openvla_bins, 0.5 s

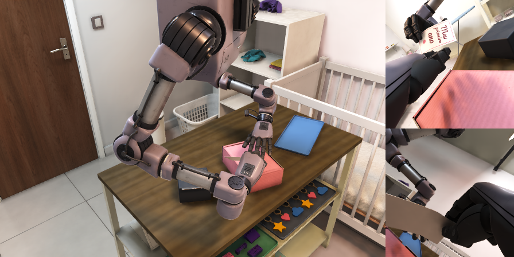R 208 114 1067, 46 3 89, 23 -97 -9, 0, tips 15 43 123, 21 55 125, 5 54 124, -12 42 56, -28 40 51. L 252 106 1278, -9 97 24, 29 -20 94, 29, tips 55 -104 74, 30 -143 97, 5 -153 102, -20 -145 98, -44 -122 85. Base. Camera 1656, -3 -85 -52

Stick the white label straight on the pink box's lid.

128 128 128 128 128 128 1 128 128 128 128 128 128 128 128 128 128 128 128 128 128 128 128 128 128 128 128 128 79 128 128 128 128 128 128 128 128 128 128 128 128 128 128 128 146 129 195
